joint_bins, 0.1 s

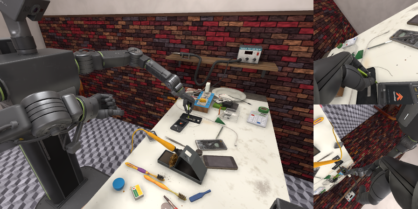R joints 82 49 -75 112 130 -42 -140, 485 -6 317, 60 76 -24, -79 54 -29, 16, tips 14 20 91, 14 59 92, 5 37 62, -8 34 56, -18 33 50. L joints 87 74 -109 85 63 -33 55, 566 478 77, 10 -12 -99, -93 -37 -5, 0, tips 16 -29 104, 14 -45 106, 5 -38 53, -8 -34 48, -17 -32 45. Torso joints 660. Camera 762 -319 558, -40 78 -48, 89 46 0

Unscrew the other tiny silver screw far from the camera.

128 128 128 128 128 128 128 49 128 128 128 128 128 128 128 128 128 128 128 128 128 128 128 125 119 132 129 119 96 166 0 128 128 128 128 128 128 128 128 128 128 128 128 128 128 128 129
